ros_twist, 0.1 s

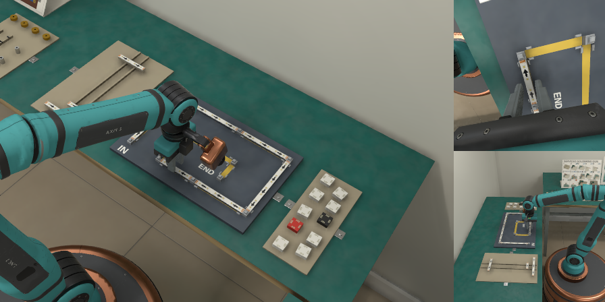R 400 -171 38, 0 0 -100, 97 -24 0, 23. Camera -392 -541 1179, 60 18 -78, 36 -93 7

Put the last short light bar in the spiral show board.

twist: {linear: {x: 0.135, y: 0.127, z: 0.046}, angular: {x: 0.00, y: 0.00, z: 0.00}}
gripper: {position: 0.023}
